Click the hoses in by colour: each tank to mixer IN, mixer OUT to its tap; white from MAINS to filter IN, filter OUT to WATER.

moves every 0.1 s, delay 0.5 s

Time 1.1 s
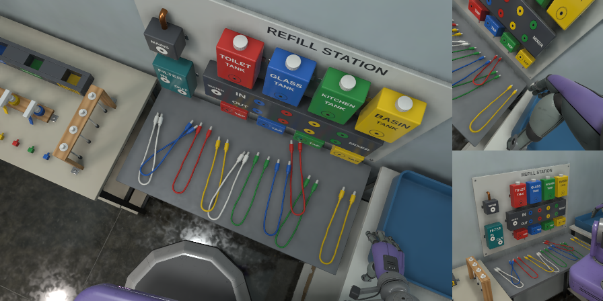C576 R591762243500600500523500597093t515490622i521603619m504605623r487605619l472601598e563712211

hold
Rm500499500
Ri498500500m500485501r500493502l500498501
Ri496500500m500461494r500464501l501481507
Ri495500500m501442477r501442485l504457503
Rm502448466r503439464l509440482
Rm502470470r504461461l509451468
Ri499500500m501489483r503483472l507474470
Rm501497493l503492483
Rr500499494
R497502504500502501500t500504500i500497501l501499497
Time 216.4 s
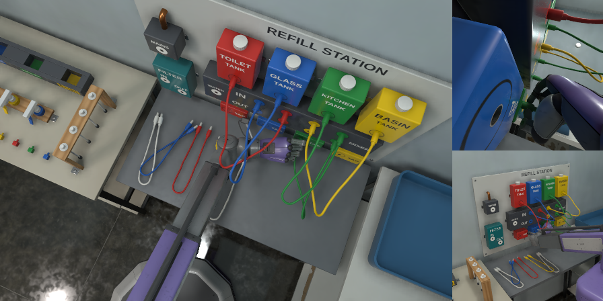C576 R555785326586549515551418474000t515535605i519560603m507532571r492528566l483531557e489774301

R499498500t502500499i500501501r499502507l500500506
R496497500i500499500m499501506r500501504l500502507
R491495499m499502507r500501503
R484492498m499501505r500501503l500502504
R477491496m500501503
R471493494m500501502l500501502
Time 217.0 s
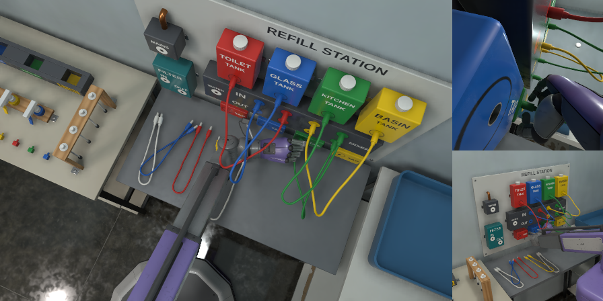C576 R556785326586549515551418474008t516527604i517568605m507534579r492529572l483530563e489774301

R469497492500500501500
R468500493500499504500l500500501
R471503494501499508500
R472508498502497516500
R474514502503495523500
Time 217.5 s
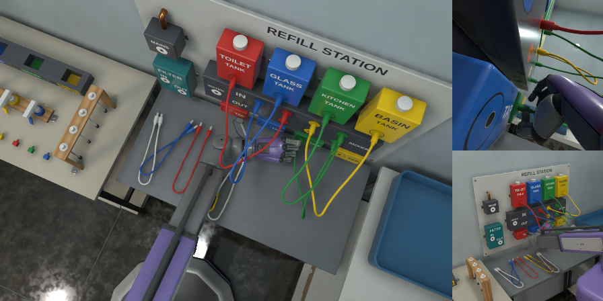C576 R548783325586549515551418474007t517529604i518567605m506535585r492531578l482532569e482772299

R472519505503493529500
R469522508502491531500t501500500
R464524510501488532500
R459525510500485531500
R454526511498482528500
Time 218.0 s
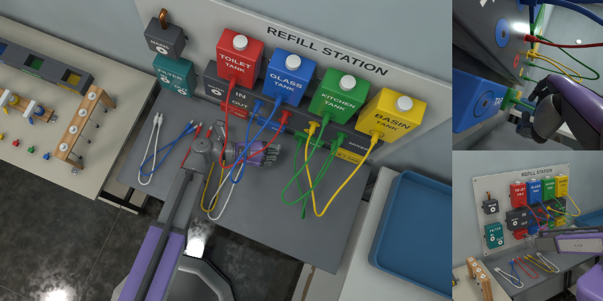C576 R533785323577561518564427474008t517529604i518567605m506536586r492531578l482532570e469765295

R451526512497480524500
R450527512497479519500
R452528511497479515500
R460527508497482511500
R472524505498487507500
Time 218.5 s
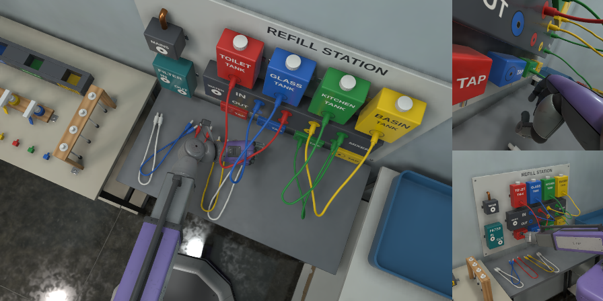C576 R513799328531590530595470489008t518529604i518567605m506536586r492531578l482532570e465754289

R486518502499493504500
R495511500
R500506499
hold
hold
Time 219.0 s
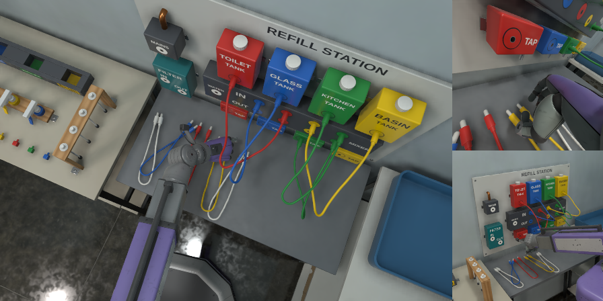C576 R489813334496595530598497522008t518529604i518567605m506536586r492531578l482532570e459759286

hold
hold
hold
R501503500
R502507500
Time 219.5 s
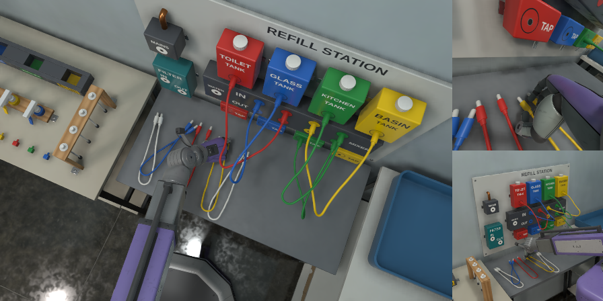C576 R486817335493595529597499526008t518529604i518567605m506536586r492531578l482532570e459761286

R502512500
R501514499500501500500
R499512499
R498507499
R499503499
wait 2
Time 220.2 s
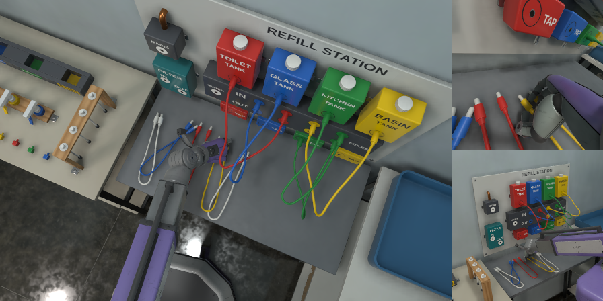C576 R487822335493596529597499525008t518529604i518567605m506536586r492531578l482532570e460765287

Rt499502500i500498500
Rt499505500i500495500
Ri501495500
Ri501495499
Ri501495499
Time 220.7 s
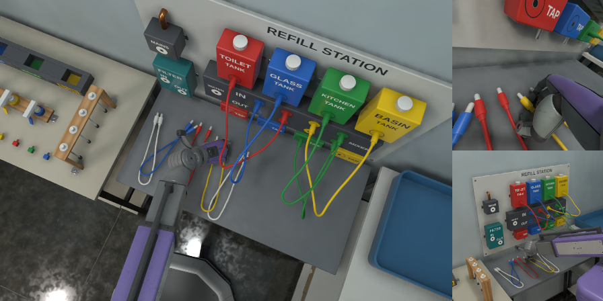C576 R486823335494596529597499525007t518529604i518567605m506536586r492531578l482532570e459766287

Rt501505496i501492495m500500499r500500498l501500500
Rt502516490i503482488m500499496r500499496l501499497
Rt504526482i506476479m501498496l502499496
R500501499m501498496r500499496
R500496499t505527482i505477481m501498496r500499496l502500496
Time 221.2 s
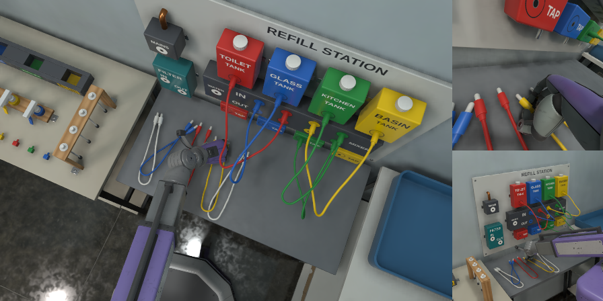C576 R486823334494596529597499525001t517533605i519562605m506536587r492531578l482532570e459766287

R502489498t505527481i505478482m500498496r500499496l501499496
R505478494501502501500m500499496r500499496l501499496
R508472486501504501500t504522483i505481485m500499496r500499496l501499496
R515469474501508500500t504518487i504484488m500499496r500499496l501500496
R524470464501512499500t503513491i503487492m500499496r500499496l501500496
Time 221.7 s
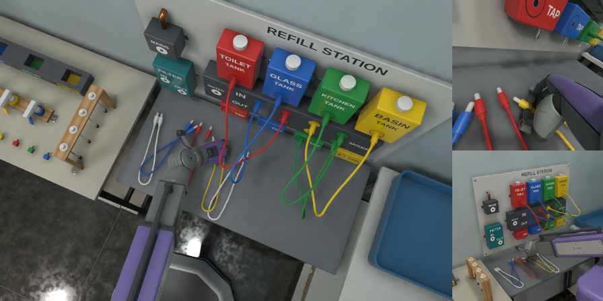C576 R486823334494596529597499525000t517535604i520557602m507534582r492530574l483531565e459766287

R533473458500517496500i503488492m500499496r500499496l500500497
R537477461500519492500t502515489i503485490m500499496r500500496
R541480468499519486500t503518486i504483487m500500497l500501499
R542482478498517480500t504521484i505481485r500500497
R540481488496514474500t504523482i505479482m500501498r500501497
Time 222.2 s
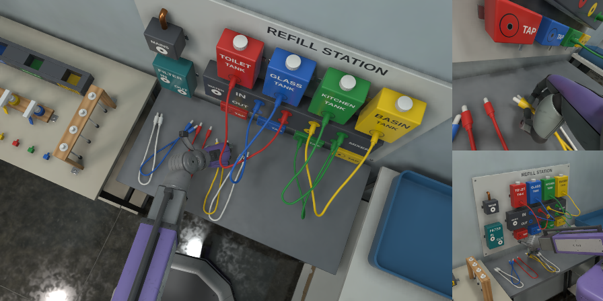C576 R492810325496595531599499515000t517536605i519558603m507532575r492528568l484530559e462755279

R538478495495511469500t505525479i506477480
R535475501493508468500i506477479
R533473503493506467500
R532472504492505467500
R530473503491504468500
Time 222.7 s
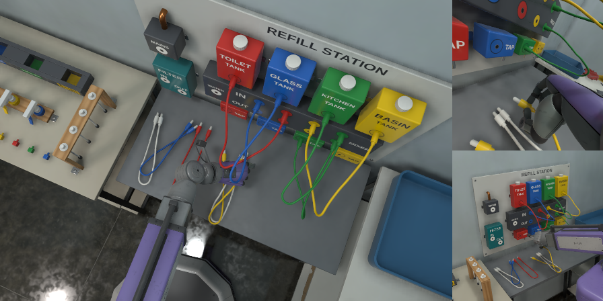C576 R513800311529592525596474487000t517536605i519558603m507532571r492528565l483531556e465753276

R529473503490504468500
R527474503490504468500
R525475504490503468500
R524475504490503468500
R523476504490503467500
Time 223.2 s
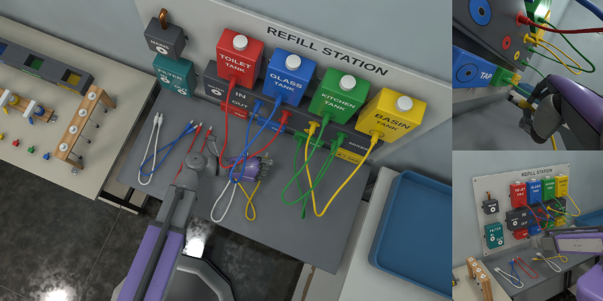C576 R531785311575566510566427485000t517536605i519558603m507532570r492529564l483531556e469764285

R522477504490503467500
R521478504490503468500
R520480505491502470500
R518485509493502476500
R515491512495501483500
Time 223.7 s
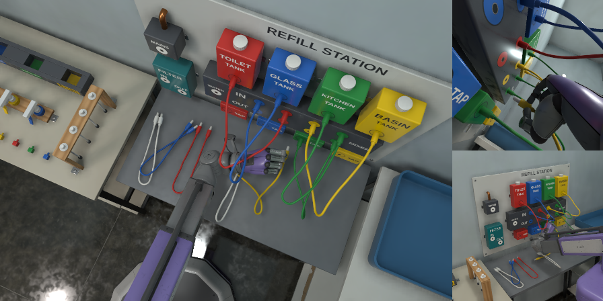C576 R544771312598519496518402497000t517536605i519558603m507532570r492529564l483531556e482777290

R510495512498500491500
R506497508499500496500
R502499504
hold
hold
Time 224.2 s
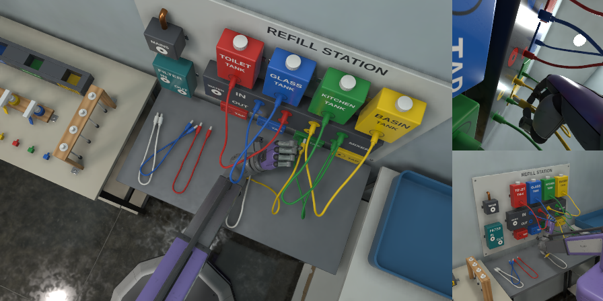C576 R553761316596474493475404511000t517536605i519558603m507532570r492529564l483531556e501788293

hold
R499500500498501501500
R499500501495503502500
R499500502494504502500
R499501503494503502500
R500501504496502502500t504525478
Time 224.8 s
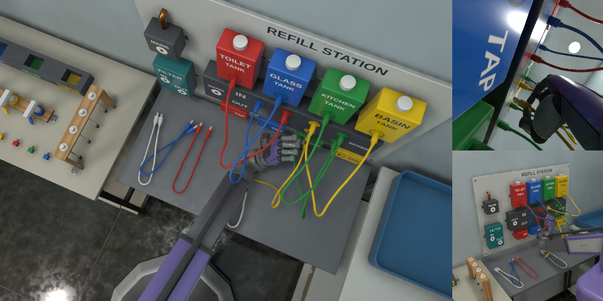C576 R555760318595471493472405512000t517536605i519558603m507532570r492529564l483531556e504789295

R501500504t503524480i505478481
R503499505t502520484i504481485m500500499r500500498l500500499
R503498506t502516488i504484489m500499498r500499497
R503499506t502512490i503486491
R504499506t503515488i504484489m500500499r499500499l500500501
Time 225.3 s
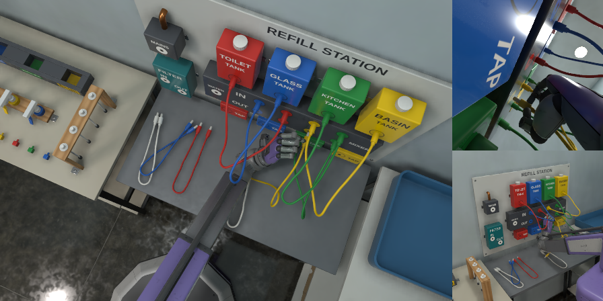C576 R555761320596473491475405521000t517536605i519558603m507532570r492529564l483531556e502788295

R504499505t503518486i504482486m500501501
R503499504t504520484i505480484l501500502
Rt505522481i506478481
Rt506525479i506476479
hold
